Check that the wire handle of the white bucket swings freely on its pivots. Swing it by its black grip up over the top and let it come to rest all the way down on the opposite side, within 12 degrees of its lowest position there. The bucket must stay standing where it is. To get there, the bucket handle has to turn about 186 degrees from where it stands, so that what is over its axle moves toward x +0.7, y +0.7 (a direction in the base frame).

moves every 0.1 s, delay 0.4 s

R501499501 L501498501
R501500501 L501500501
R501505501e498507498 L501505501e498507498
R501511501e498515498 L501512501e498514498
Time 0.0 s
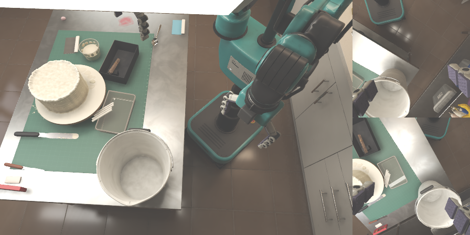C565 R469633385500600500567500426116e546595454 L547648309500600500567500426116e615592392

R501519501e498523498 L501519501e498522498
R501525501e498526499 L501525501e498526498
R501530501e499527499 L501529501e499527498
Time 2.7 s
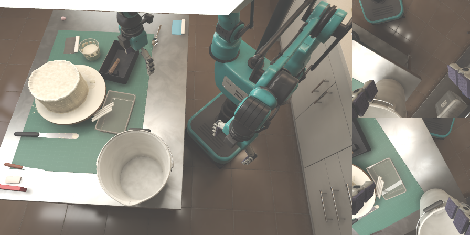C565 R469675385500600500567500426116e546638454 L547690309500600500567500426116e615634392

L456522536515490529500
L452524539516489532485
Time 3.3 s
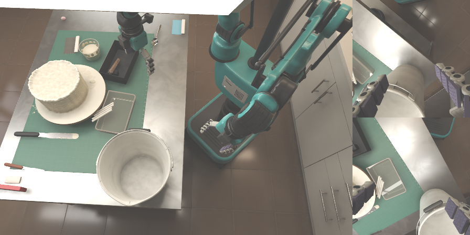C565 R469675385500600500567500426116e546638454 L533698320470594513570531435081e619633396

L448527537517488534500
L449527535517488534492
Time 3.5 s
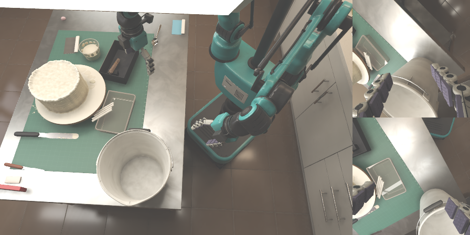C565 R469675385500600500567500426116e546638454 L524703327452585519566550444067e621633398

L450527532516489533500
L451527529516489532500
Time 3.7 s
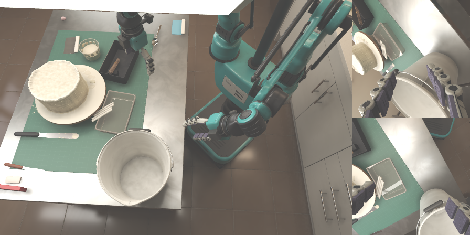C565 R469675385500600500567500426116e546638454 L515707333435572523558567453054e621633399

L454527524515490530500
L459526518514491527500
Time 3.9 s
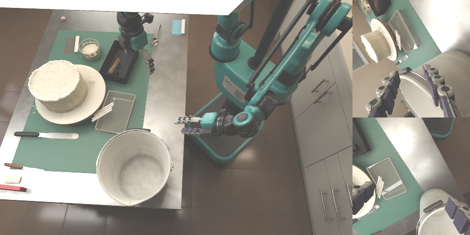C565 R469675385500600500567500426116e546638454 L506712339420556524546581464040e620633397

L467523510511493521500
L476519504508494516500
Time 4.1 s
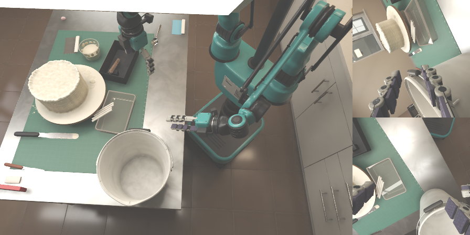C565 R469675385500600500567500426116e546638454 L497717344410537523531592475038e614634392

L486512501505497510500
hold
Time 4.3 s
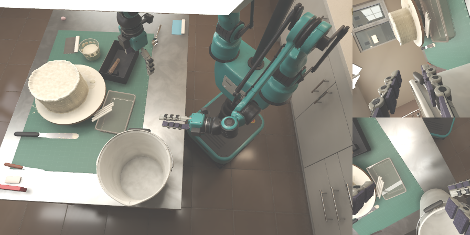C565 R469675385500600500567500426116e546638454 L489722348404518520515598485038e604639385

L499501500501500501500
hold
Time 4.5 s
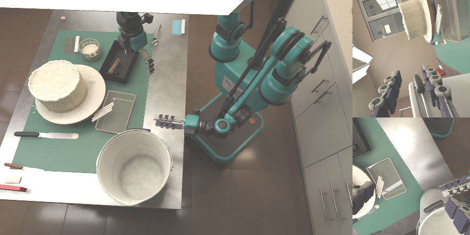C565 R469675385500600500567500426116e546638454 L484726350401505516504600492038e593645378

hold
hold
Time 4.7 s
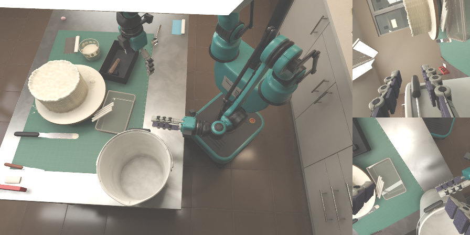C565 R469675385500600500567500426116e546638454 L481728350401498515498600495038e587651374

hold
L501498501
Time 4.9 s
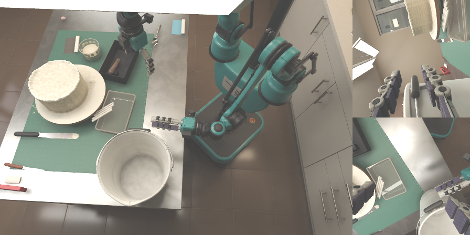C565 R469675385500600500567500426116e546637454 L481728350401498515497600495038e585652373

L502497501
hold
L502497501
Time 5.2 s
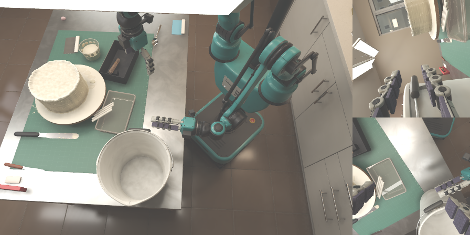C565 R469675385500600500567500426116e546638454 L481728350401498515498600495038e585652373

hold
hold
hold
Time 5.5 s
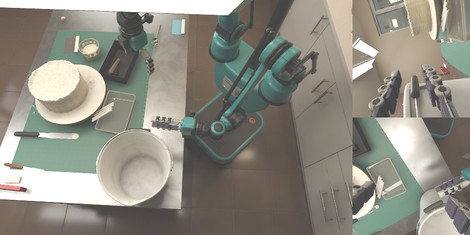C565 R469675385500600500567500426116e546638454 L481728350401498515498600495038e586652374

L492497491500500500497
L485496483500500500496
L482495477
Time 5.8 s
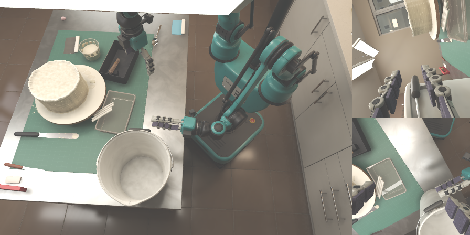C565 R469675385500600500567500426116e546638454 L481728350401499515498600495038e586651374

L485496479
L491496485
L496497490500499501500
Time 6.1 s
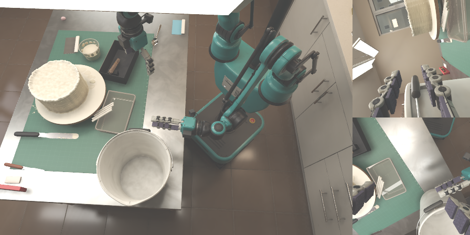C565 R469675385500600500567500426116e546638454 L481728349401499515498600495036e586651374

hold
hold
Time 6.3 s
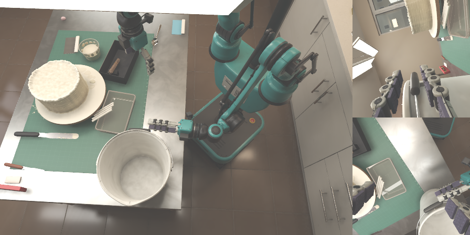C565 R469675385500600500567500426116e546638454 L477727345401499515498600495034e585652373

hold
L501498501500500500483
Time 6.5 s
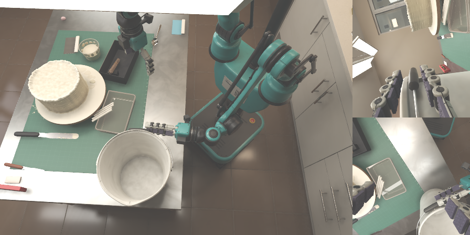C565 R469675385500600500567500426116e546638454 L475727342401499515498600495034e585653372

hold
hold
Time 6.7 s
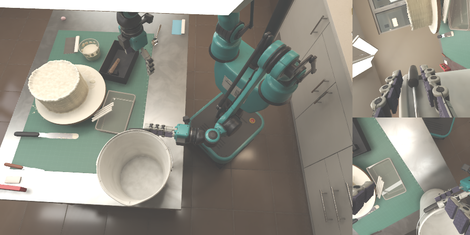C565 R469675385500600500567500426116e546637454 L475727341401498514497600495034e585654371

hold
hold
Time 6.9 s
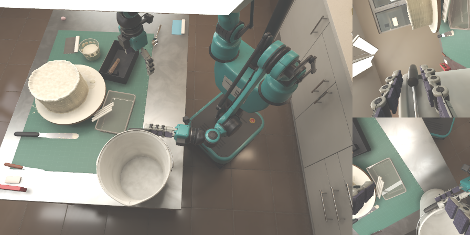C565 R469675385500600500567500426116e546638454 L475727341401498514497600495034e585654371

hold
L501492500505500500500
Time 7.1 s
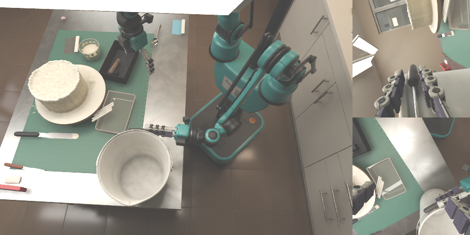C565 R469675385500600500567500426116e546638454 L475727341401498514497600495019e585654371

L501485500511500499500
L501474498519501499500
L501466497525501499500
L501458492531501499500
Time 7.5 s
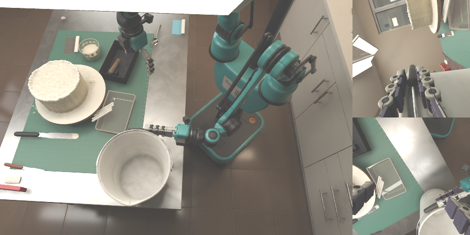C565 R469675385500600500567500426116e546638454 L475727341401498514497600495019e585653371

L502454488535501499500
L501453482537500499500
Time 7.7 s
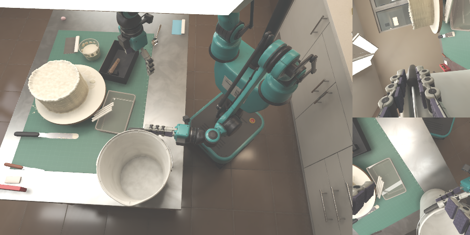C565 R469675385500600500567500426116e546638454 L475725341401498514498600500019e586653372

L501453477538500499500
L501456471539500499500
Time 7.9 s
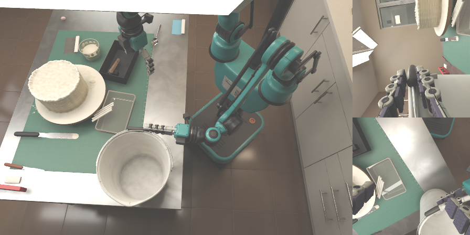C565 R469675385500600500567500426116e546638454 L475720340401497514499599513019e588650374

L501459467539501499500
L500464462539501499500
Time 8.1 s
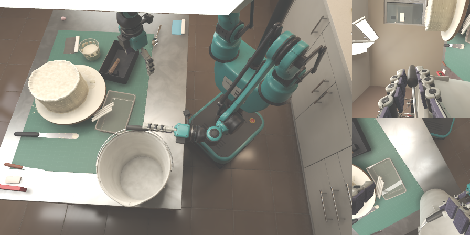C565 R469675385500600500567500426116e546638454 L475713338401496514500595532019e591647376

L500468458539500499500
L499474455539500499500
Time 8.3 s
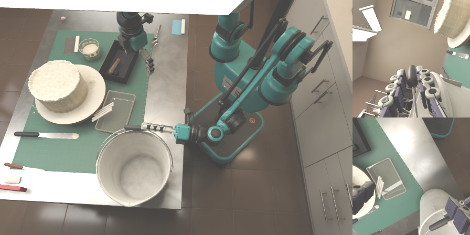C565 R469675385500600500567500426116e546638454 L475705335401494513502585553019e595645378

L499479453540500498500
L499485451540500498500
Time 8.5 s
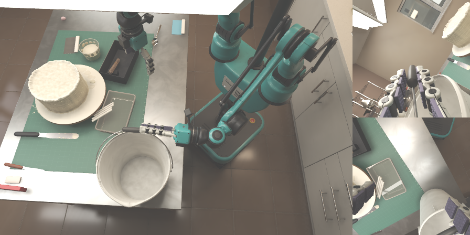C565 R469675385500600500567500426116e546638454 L475698330401492512503571570019e597643378

L499491449539500498500
L499498448539500498500
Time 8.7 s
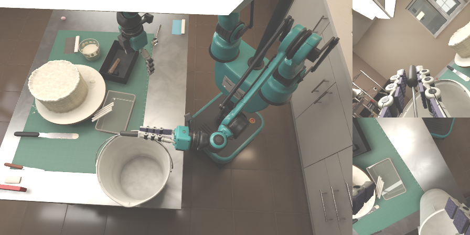C565 R469675385500600500567500426116e546638454 L474693323401491511504553585019e598643377

L499504448539500498500
L498510449539500498500
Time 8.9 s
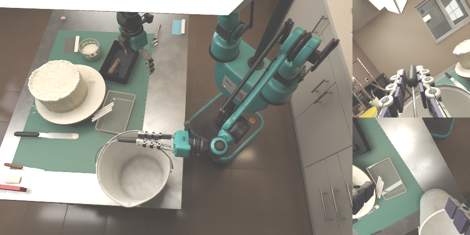C565 R469675385500600500567500426116e546638454 L474689315401490509505532595019e598644375

R500499501 L497516451539500498500
L497521454539500498500
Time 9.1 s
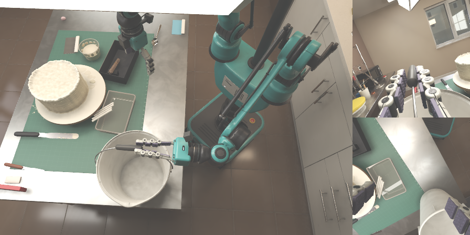C565 R469675385500600500567500426116e546638454 L473687307401490507506509599019e597646372

L498526457539500498500
L498530461539500498500
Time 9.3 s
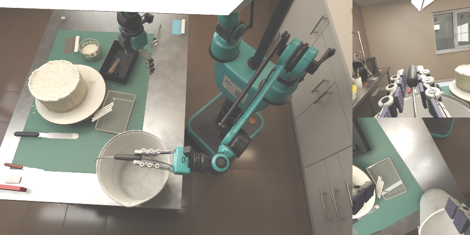C565 R469675385500600500567500426116e546637454 L473687298401489505507486599019e596649368

L498534465539500498500
L498537470538500498500
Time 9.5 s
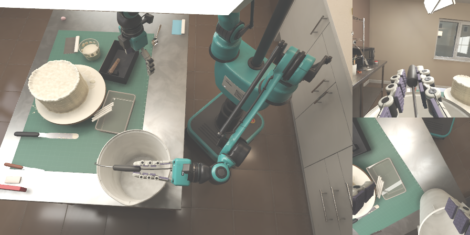C565 R469675385500600500567500426116e546638454 L473689289401490503507464593019e594653363

L498538475536500497500
L498536481532501498500
